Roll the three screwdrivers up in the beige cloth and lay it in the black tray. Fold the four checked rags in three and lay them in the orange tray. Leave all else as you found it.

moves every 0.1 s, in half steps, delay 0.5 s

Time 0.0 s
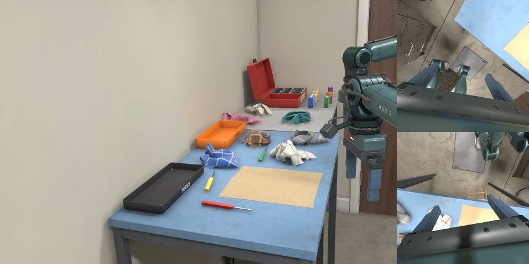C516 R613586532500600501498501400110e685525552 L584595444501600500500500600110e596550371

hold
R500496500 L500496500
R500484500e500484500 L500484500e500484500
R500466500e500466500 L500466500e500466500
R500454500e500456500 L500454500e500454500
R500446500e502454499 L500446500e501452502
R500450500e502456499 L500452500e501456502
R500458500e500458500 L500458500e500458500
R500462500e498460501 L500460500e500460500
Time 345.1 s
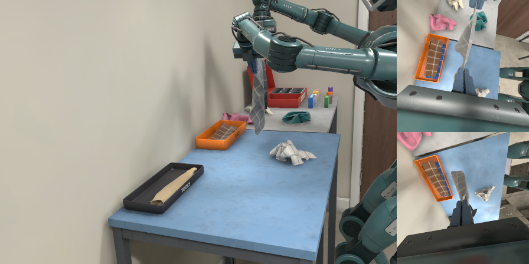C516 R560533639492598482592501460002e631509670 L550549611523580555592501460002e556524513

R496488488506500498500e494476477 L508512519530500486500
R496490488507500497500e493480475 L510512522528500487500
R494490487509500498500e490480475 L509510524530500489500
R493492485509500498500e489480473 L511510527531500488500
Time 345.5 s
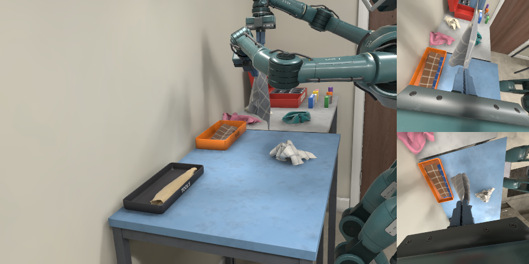C516 R559530638494599488592501460002e628505666 L551552615530564571592500461002e555535507

R494492487507502497500e490480472 L510508525530500486500
R496494488507502497500e489484473 L510504522528500487500
R497496493507500497500e494486477 L505500516527500489500
R499498496506500498500 L505500509518500493500
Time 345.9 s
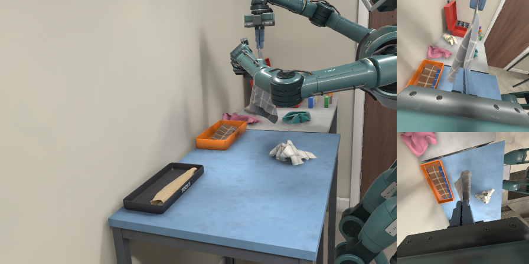C516 R558527636497600493592500460002e627500661 L553555620535544583592500461002e556546504

R499498498
hold
L500500500500500500500
hold
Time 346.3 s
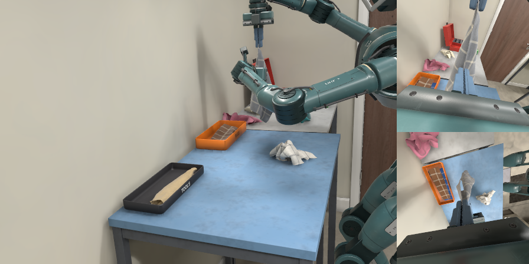C516 R557526633499600499592501460002e625497655 L555556625538521590592500461002e558559506

hold
hold
hold
hold
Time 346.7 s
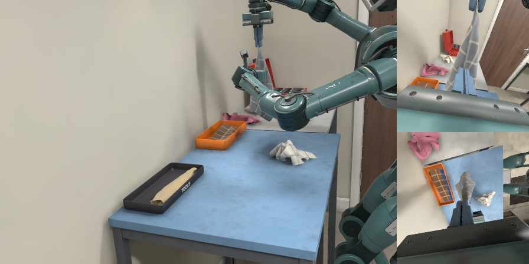C516 R557525632500600501592501460002e624495653 L556556625538515591592501461002e560563506

hold
hold
hold
hold
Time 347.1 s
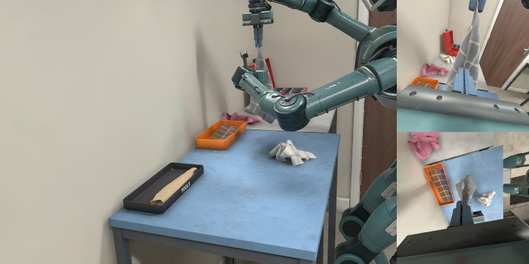C516 R557525632500600501592501460002e624495653 L556556625539515591592500461002e560563506

hold
hold
hold
hold
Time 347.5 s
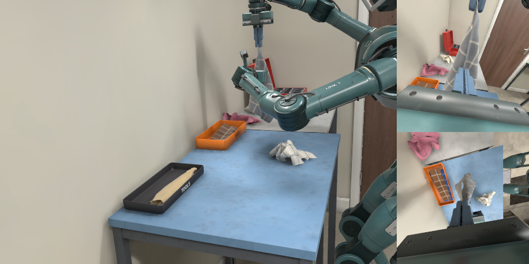C516 R557526632500600501592501460002e624495653 L556556625539515591592500461002e560563506

hold
hold
hold
hold
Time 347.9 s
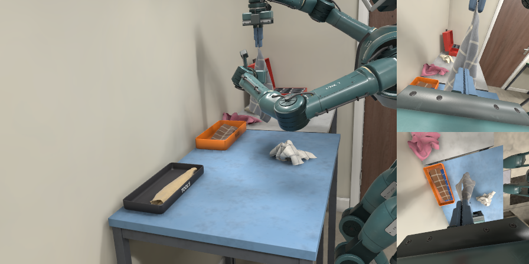C516 R557526632500600501592501460002e624495653 L556556625539515591592500461002e560563506

hold
L500502503502500499510
L502502506505500496516
L503500507506502498500
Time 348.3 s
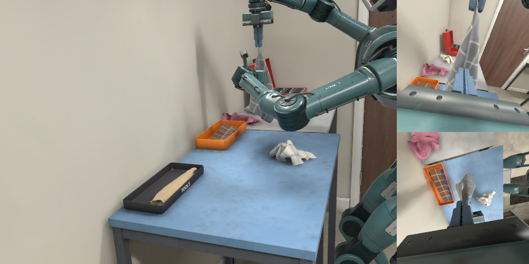C516 R557526632500600501592501460002e624495653 L556556625539515591592500461002e560563506

L505500509506502498508
L507510515
L507522518502500499500
L504536515
L501544507
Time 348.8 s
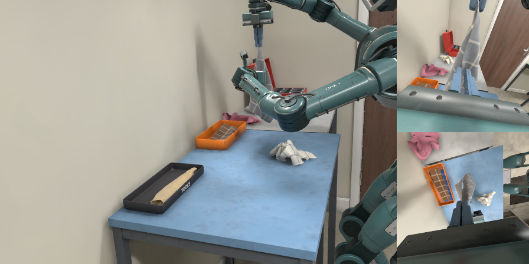C516 R557525632500600501592501460002e624495653 L556556626539513591592500461013e560565507

L498550501e510520500
L498550501
L498544501
L500534500
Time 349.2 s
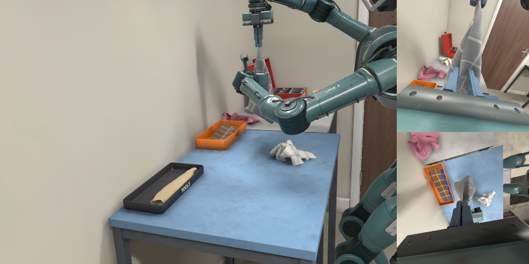C516 R557525632500600501592501460002e624495653 L557558629540510591592500460021e561567510

L500520500
hold
hold
hold
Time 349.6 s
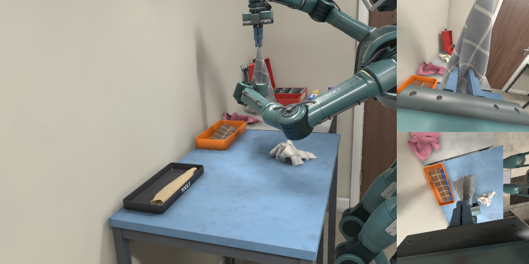C516 R557525632500600501592501460002e624495653 L557568630540510591592500460021e564572511

hold
hold
hold
hold
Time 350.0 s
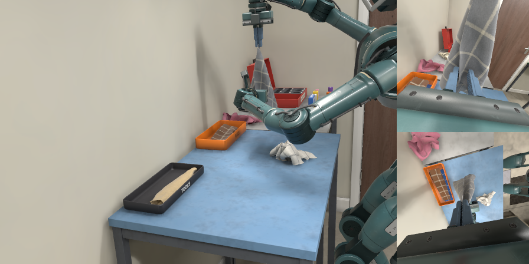C516 R557525632500600501592501460002e624495653 L557573630540510591592500460021e565575511

hold
hold
hold
hold
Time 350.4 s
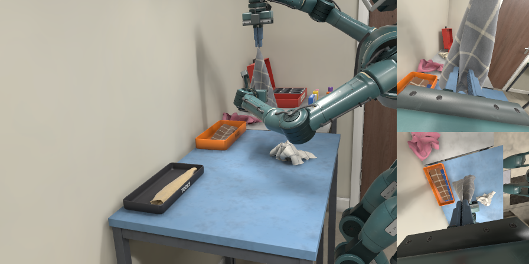C516 R557525632500600501592501460002e624495653 L557573630540510591592500460021e565575511

hold
hold
hold
hold
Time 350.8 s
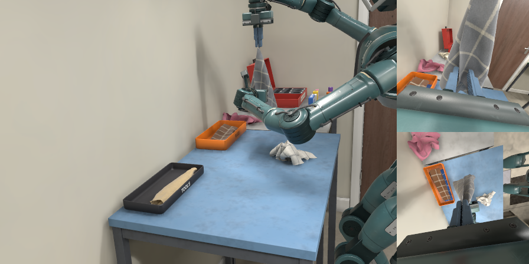C516 R557525632500600501592501460002e624495653 L557573630540510591592500460021e565575511

hold
hold
hold
hold
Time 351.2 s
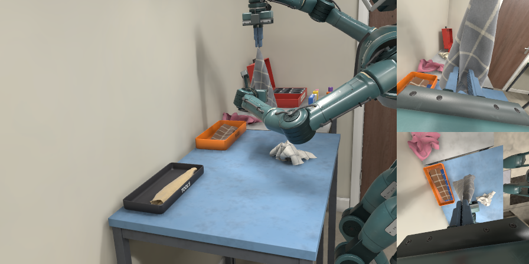C516 R557525632500600501592501460002e624495653 L557573630540510591592500460021e565575511

L496510495
L492520491500500500496
L490526490
L491522492
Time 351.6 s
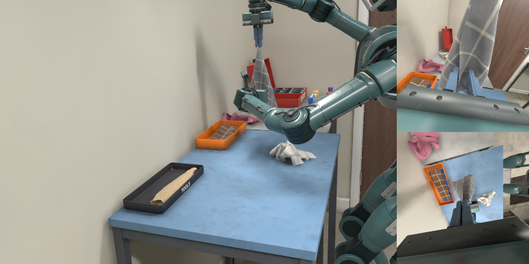C516 R557525632500600501592501460002e624495653 L557573630540510591592500460021e565575511

hold
L499504498
hold
hold
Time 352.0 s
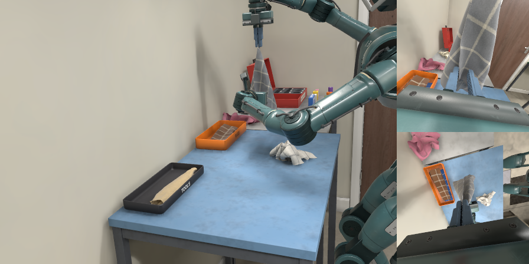C516 R557525632500600501592501460002e624495653 L556576629540510591592500460018e566576511

hold
hold
L501500502500500500482
hold
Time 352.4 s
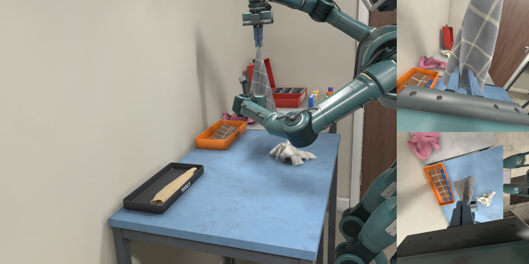C516 R557525632500600501592501460002e624495653 L555578628540510591592500460017e566577510

hold
hold
hold
hold
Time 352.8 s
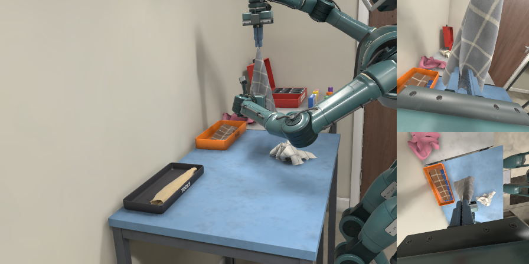C516 R557525632500600501592501460002e624495653 L555578628540510591592500460017e566577510

hold
hold
hold
hold
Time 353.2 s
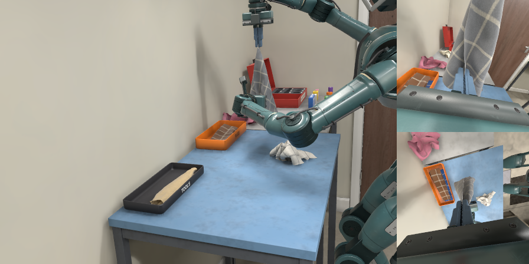C516 R557525632500600501592501460002e624495653 L555578628540510591592500460002e566577510

hold
hold
hold
hold
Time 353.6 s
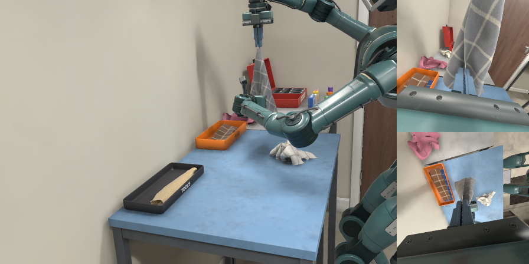C516 R557525632500600501592501460002e624495653 L555578628540510591592500460002e566577510

hold
hold
hold
hold
hold
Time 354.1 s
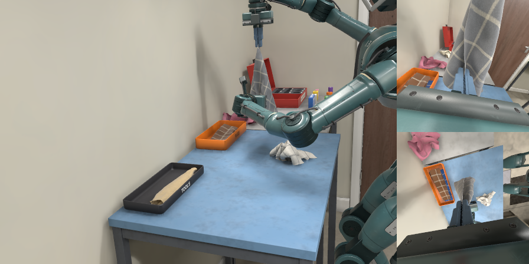C516 R557525632500600501592501460002e624495653 L555578628540510591592500460002e566577510

R501500502 L499498498
R502502509 L494494492488500504500
R503504516 L489490483475500510500e469444481
R503504523 L488484476469500512500e465428477
R504504527497500500500 L484482471467500514500e471428477
R506504529 L484480471467500514500e475428485
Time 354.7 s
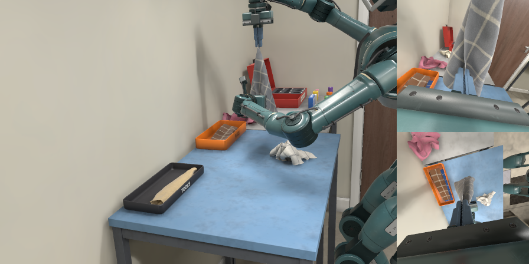C516 R557525632500600501592501460002e624495653 L555578628540510591592500460002e566577510

R506506529 L486478473470500514500
R505506525501500502500 L485476476470500514500
R505508525503500503500 L487476477470500517500
R503510526503500507500 L486474480471498518500
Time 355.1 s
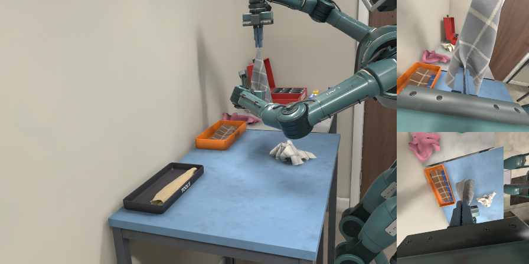C516 R557526635500600501592501460002e625496655 L553576625539526589592500460002e562568507

R503510526503500507500 L486472480471498518500
R505510525503500507500 L485468481471498518500
R503512526503500507500 L486466483471498518500
R503514526502500509500 L486468483472498520500e500434518
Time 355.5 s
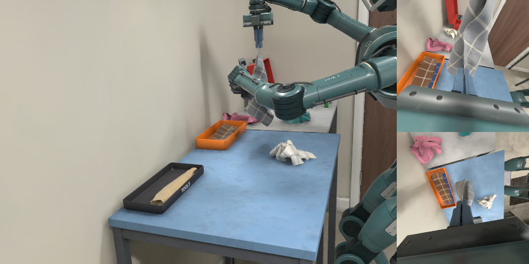C516 R558527641499600500592500460002e627497659 L550571619535549580592500460002e557554505

R502514522502500509500 L486466486472498520500
R501514520503500507500 L486466489472498520500
R498516520503500507500 L488468492472496520500
R495518519505500509500 L485468494474496521500
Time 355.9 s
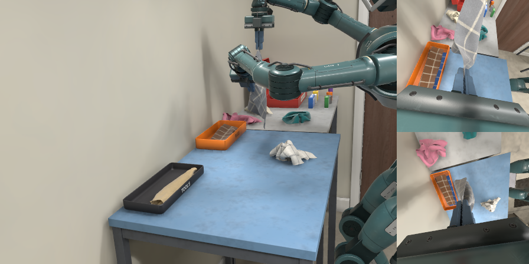C516 R559529647495600503592506460002e631498664 L547565615526569568592504461002e555540507

R494520521505500509500 L485464497475494523500
R491522520503500510500 L483462498476494522500
R488524520503500510500 L482464500478494523500
R488522517505500509500 L480466498476494525500
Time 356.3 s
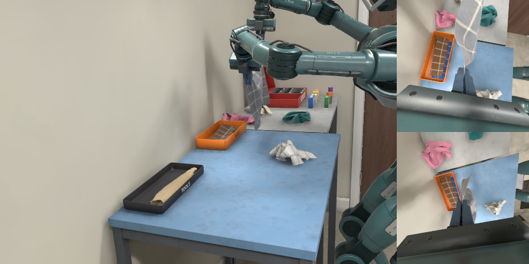C516 R560532652489599505591512461002e635499668 L544558612514584552591509461002e556527512

R489520514505500509500 L482468500476494525500
R489518512503500510500 L483472498476492525500e526458541
R490514510503500510500 L487480497479494522500e524464532
R495506507 L493488498486496514500
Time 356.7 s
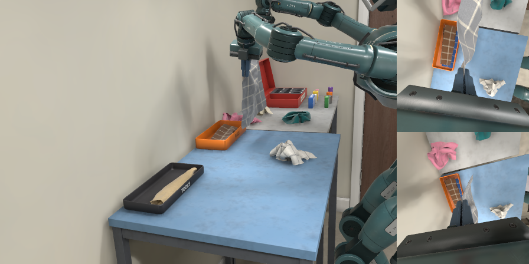C516 R558536656482598507590519461002e638501672 L541551611498593536591517462002e558516520

hold
R500500500 L499500498
hold
hold
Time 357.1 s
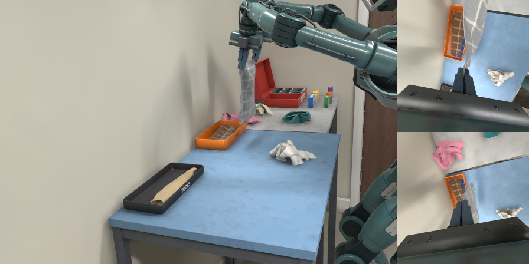C516 R556540659477597510589526462002e640504674 L537545610482596521589525462002e563508528

hold
hold
hold
hold
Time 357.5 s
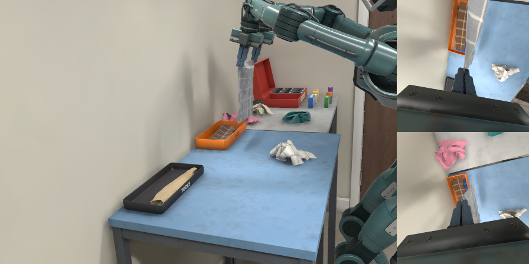C516 R555542660473596511588529462002e640504675 L535543610473596511588529462002e565505531

hold
hold
hold
hold
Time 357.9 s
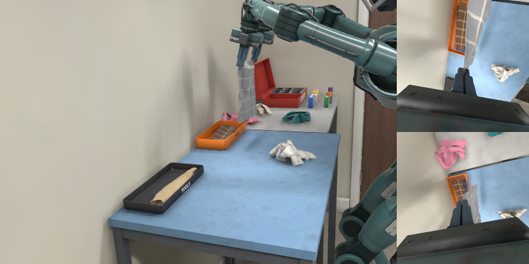C516 R555542660473596511588529462002e640504675 L536543610474596512588529462002e565505531

hold
hold
hold
hold
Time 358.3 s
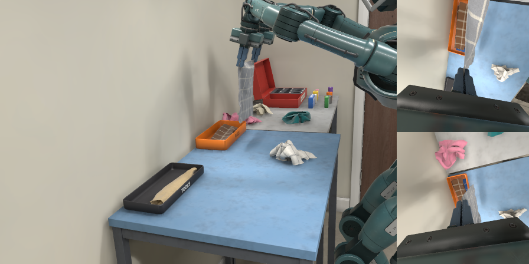C516 R555542660473596511588529462002e640504675 L536543610474596512588529462002e565505531

hold
hold
hold
hold
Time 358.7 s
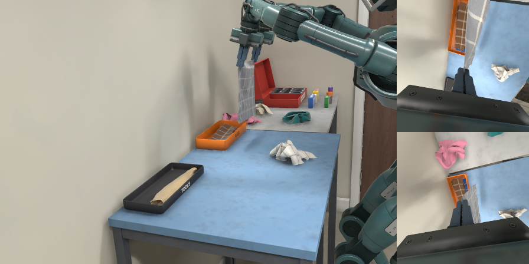C516 R555542660473596511588529462002e640504675 L536543610474596512588529462002e565505531

R485500507503500507500 L485502507503500507500
R470500517507500515500 L469504512507500515500
R461502522508502516500 L460506514507500518500
R458502521508502516500 L456508515507500518500
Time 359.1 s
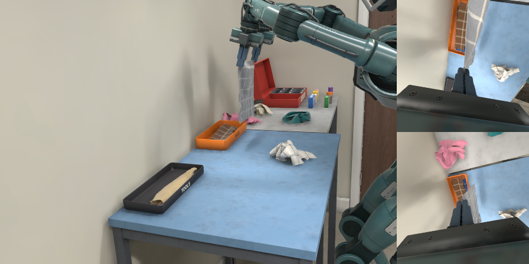C516 R555542660473596511588529462002e640504675 L536543610474596512588529462002e565505531

R455502521507500518500 L455508518508500516500
R455504521507500518500 L455508518507500515500
R457506520506500513500 L457510520506500513500
R457508520504500512500 L457512520504500512500
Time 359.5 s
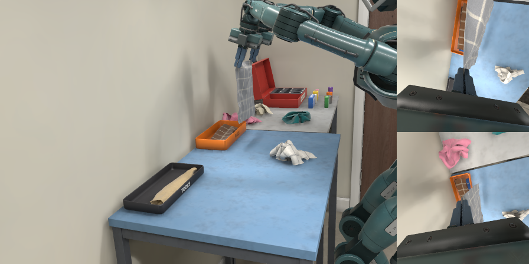C516 R552542662468594514586534463002e640505675 L533543611469594514586534463002e565505531

R455510518506500511500 L455514518504500512500
R458512518506500511500 L458514518504500512500e503508516
R466510515503500510500 L466512515506500511500
R473508511503500510500 L473508511505500509500
